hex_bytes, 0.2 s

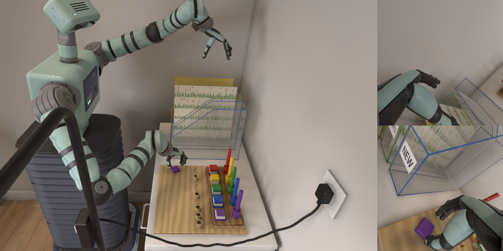R -18 753 848, 3 100 2, 88 -4 46, 41, tips 12 13 104, 20 66 105, 6 67 105. L 128 310 1006, 0 100 0, -100 0 -3, 81, tips 13 10 103, 18 -89 104, 3 -90 105. Camera 799, 3 54 84, 100 -5 0

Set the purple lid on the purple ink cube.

8027FF8BB7E98147E08907FF82A8008007D78008017D9801800800800800800800000800800800800800800800800800
